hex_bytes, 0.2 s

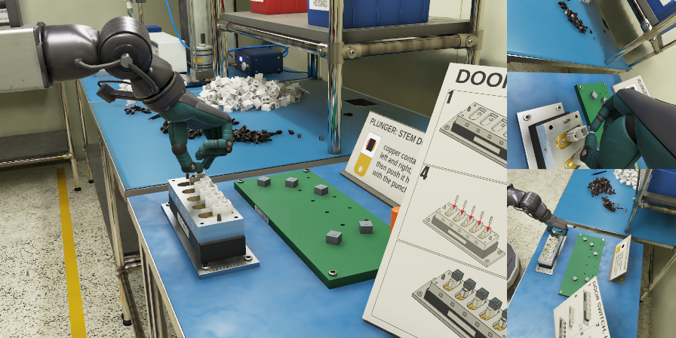R -85 292 805, 15 97 -17, 63 4 77, 0, tips 17 38 104, 19 56 103, 6 35 85, -8 31 76, -18 31 68. Base. Camera 368, -1 34 94, 100 4 0

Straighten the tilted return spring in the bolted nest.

8197FF7FE82270B803FFF800800800800800800800800800800800800800800800800800800
